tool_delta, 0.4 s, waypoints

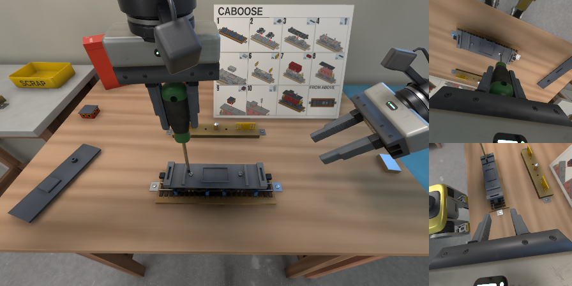R 201 254 221, -71 71 3, 5 0 100, 43. L -52 180 210, -1 100 1, -99 -1 -10, 32. Base. Head 0 48. Camera 386, 0 74 67, 100 0 0

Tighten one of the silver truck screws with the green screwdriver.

R500500500 L501501498499501391490 B500500500
